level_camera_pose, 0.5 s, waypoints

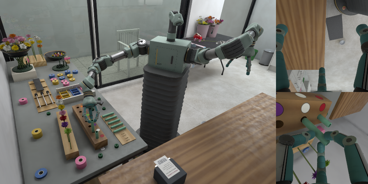R -248 726 862, 25 63 -74, 20 -78 -59, 21, tips 0 -25 147, 14 5 146, -14 5 146. L 700 453 1122, 0 100 0, -90 0 44, 142, tips 0 82 147, 71 -41 147, -71 -41 147. Base. Camera 858, 2 51 86, 100 -4 0
R438682466525563426520422441021t500500500i500500500m500500500 L675613531500600500410500544142t500500500i500500500m500500500 B500500500

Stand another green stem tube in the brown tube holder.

R438690466525563426520422441006i491498496m510499496
